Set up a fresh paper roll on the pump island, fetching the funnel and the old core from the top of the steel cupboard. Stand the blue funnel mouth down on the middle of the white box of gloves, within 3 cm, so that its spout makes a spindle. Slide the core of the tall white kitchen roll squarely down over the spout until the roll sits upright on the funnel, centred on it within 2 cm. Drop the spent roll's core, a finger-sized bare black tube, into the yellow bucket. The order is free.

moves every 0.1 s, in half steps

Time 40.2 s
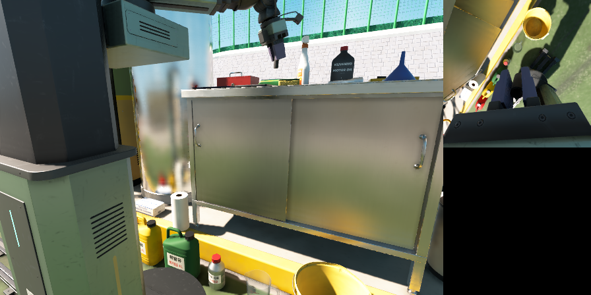C513 R555467456530595509529500404016e514421446

B500433500
B500435500
B500438500
B499441500
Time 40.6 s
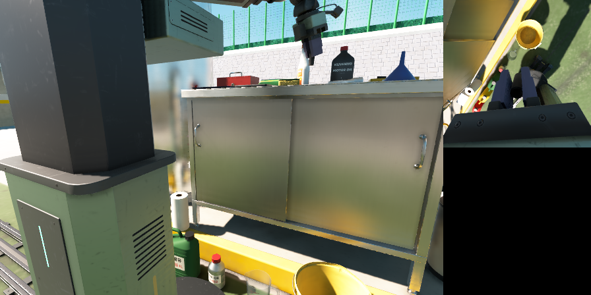C513 R578467444530595509529500404016e540421432

B499446500
B501452500
B501459500
B499466500
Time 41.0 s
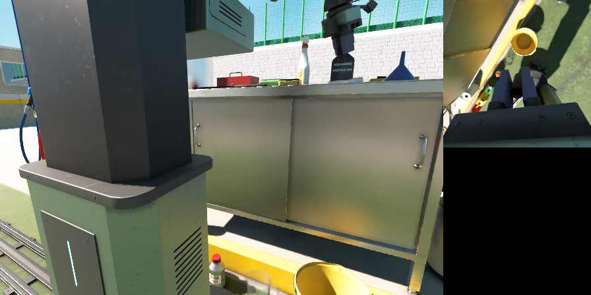C513 R599467432530595509529500404016e559421422

B499475500
B501484500
B500492500
hold
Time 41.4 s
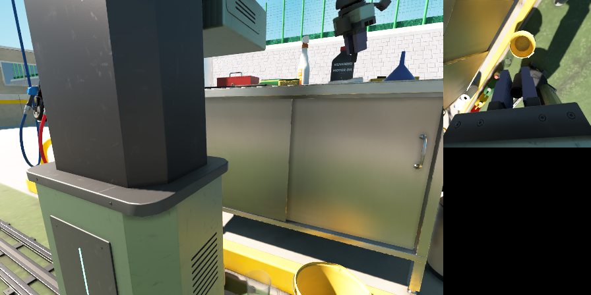C513 R604467429530595509529500404016e566421417

hold
hold
hold
hold
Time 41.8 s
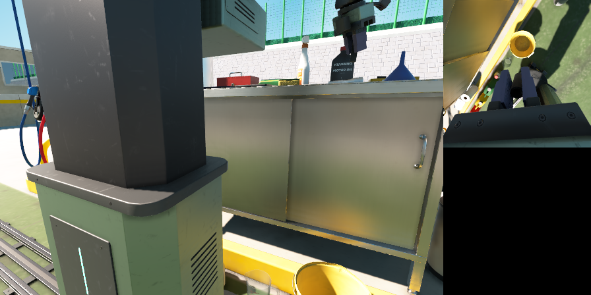C513 R604467429530595509529500404016e566421418

hold
hold
R500502500
R500508500
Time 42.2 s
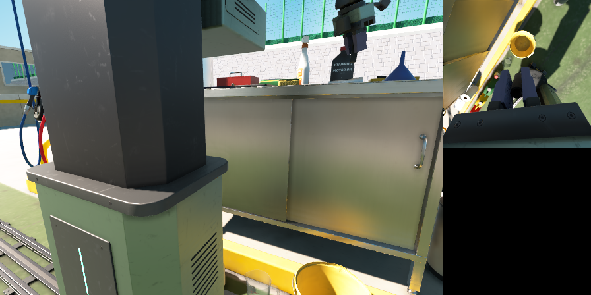C513 R604467429530595509529500404016e566421418

R500514500e500514500
R500520500e500520500
R500526500e500528500
R500534500e500534500
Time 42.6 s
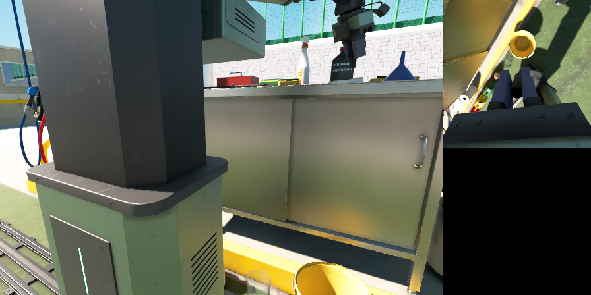C513 R604471429530595509529500404016e566425417

R500540500e500540500
R500544500e502542501
R500550500e502542501
R500556500e506542502
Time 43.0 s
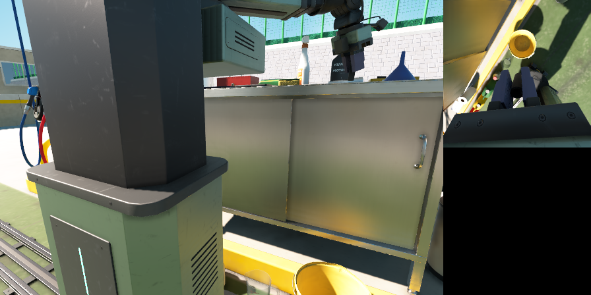C513 R604482429529595509529500404016e566435418

R500554500e504542501
R500554500e500542500
R500554500e500542500
R500556500e502542501
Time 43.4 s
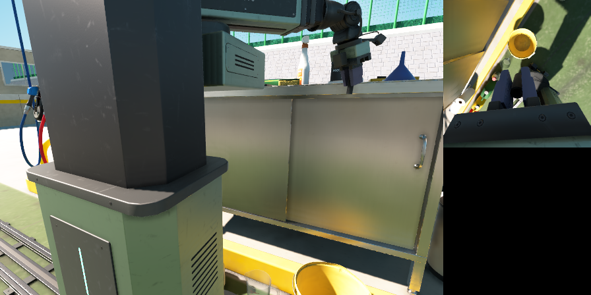C513 R604492429529595509529500404016e566445418

R500554500e500542500
R500554500e500542500
R500554500e500542500
R500554500e500542500
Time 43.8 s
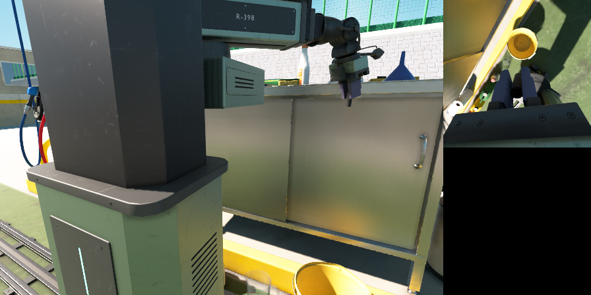C513 R604501429529595509529500404016e566455418

R500554500e500542500
R500554500e502542501
R500556500e502542501
R500554500e500542500
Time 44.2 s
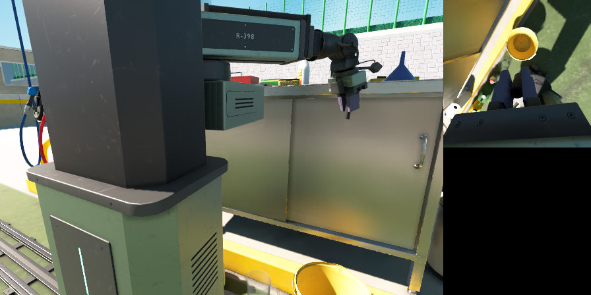C513 R604512429529595509529500404016e566465418

R500554500e500542500
R500554500e500542500
R500554500e500542500
R500556500e502542501
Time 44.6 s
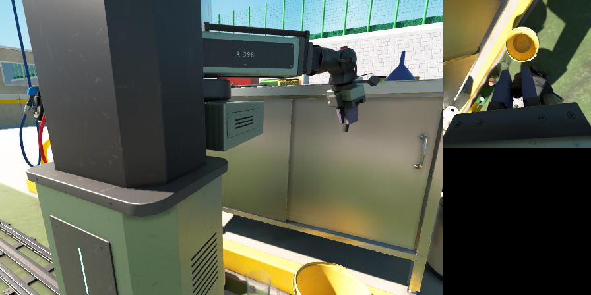C513 R604522429529595509529500404016e566475418

R500556500e502542501
R500556500e500542500
R500556500e500542500
R500554500e500542500
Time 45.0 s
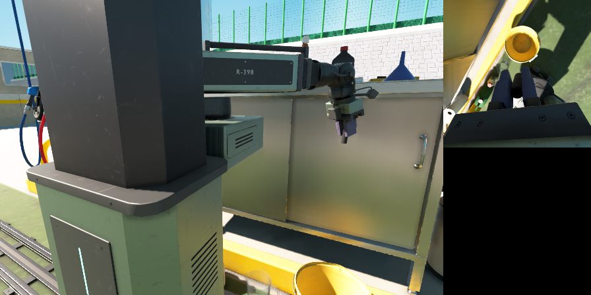C513 R604532429529595509529500404016e567485418

R500554500e500542500
R500556500e500542500
R500554500e500542500
R500554500e500542500
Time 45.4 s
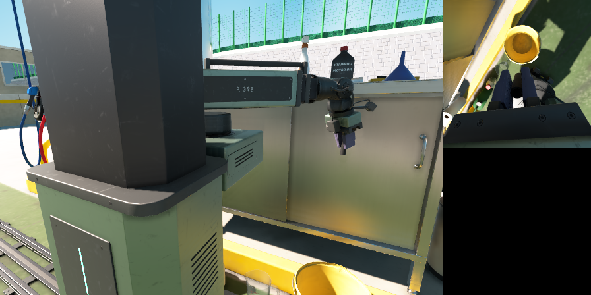C513 R604542429529595509529500404016e566495418

R500556500e500542500
R500554500e500542500
R500552500e500542500
R500554500e500542500
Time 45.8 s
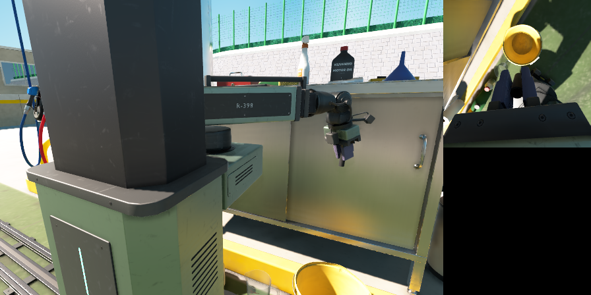C513 R604551429529595509529500404016e566505418

R500554500e500542500
R500552500e500542500
R500546500e498542499
R500540500e496540499
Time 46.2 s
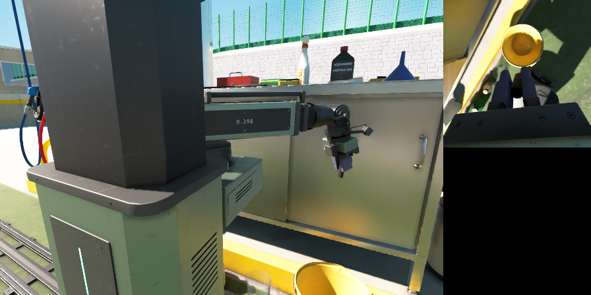C513 R604562429530595509529500404016e566515418

R500530500e498530499
R500518500e500518500
R500510500e500510500
hold
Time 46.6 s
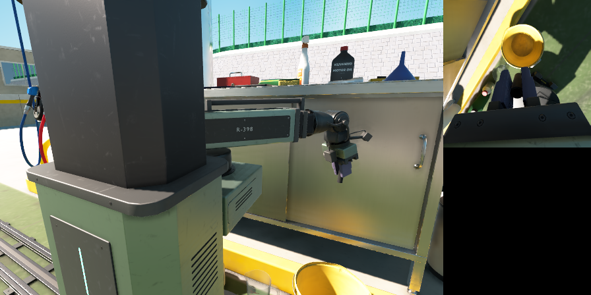C513 R604566429530595509529500404016e566519418

hold
R500500500
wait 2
R500502500
R500506500
R500512500e500512500
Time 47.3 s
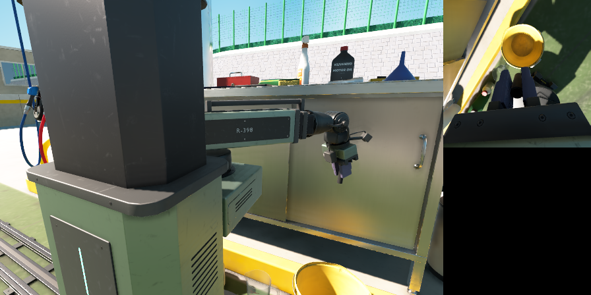C513 R604567429530595509529500404016e566520418

R500518500e500518500
R500524500e500524500
R500530500e500532500
R500538500e500536500
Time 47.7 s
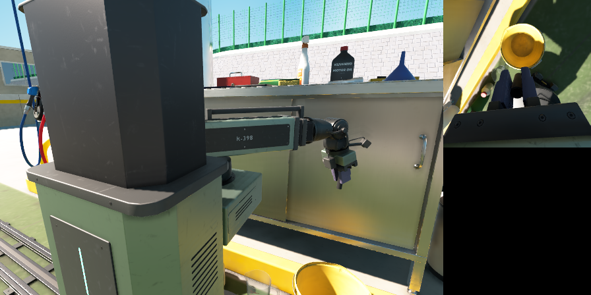C513 R604572429530595509529500404016e566525418

R500544500e500542500
R500548500e502544501
R500552500e504542501
R500556500e504542501
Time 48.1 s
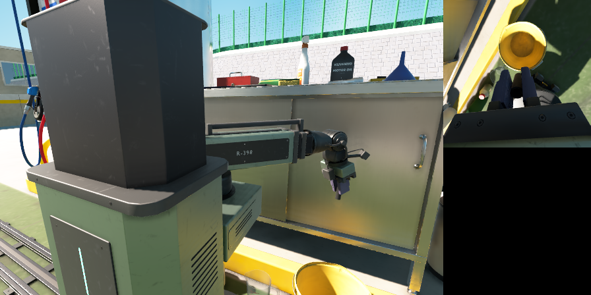C513 R604582429529595509529500404016e566535418

R500556500e502542501
R500552500e500542500
R500554500e500542500
R500554500e500542500
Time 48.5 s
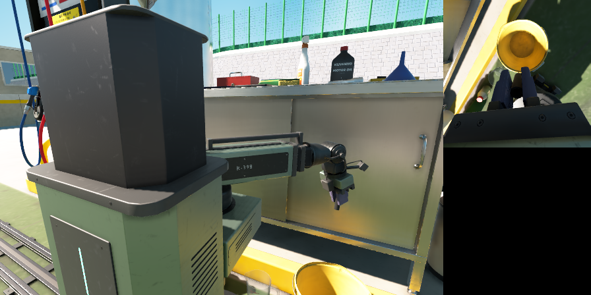C513 R604593429529595509529500404016e566545418

R500556500e500542500
R500556500e500542500
R500556500e500542500
R500556500e500542500
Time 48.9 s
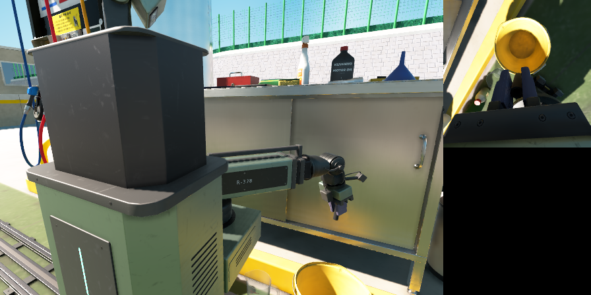C513 R604603429529595509529500404016e567555418

R500556500e500542500
R500552500e498542499
R500554500e500542500
R500554500e500542500
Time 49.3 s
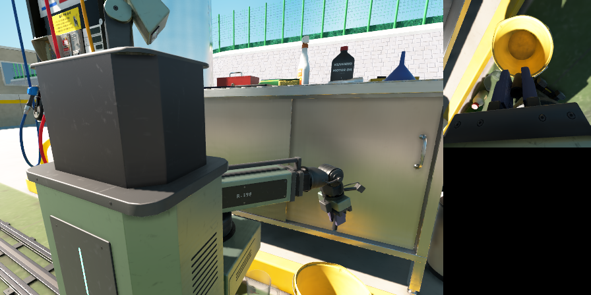C513 R604613429529595509529500404016e566565418

R500556500e500542500
R500556500e500542500
R500552500e500542500
R500554500e500542500
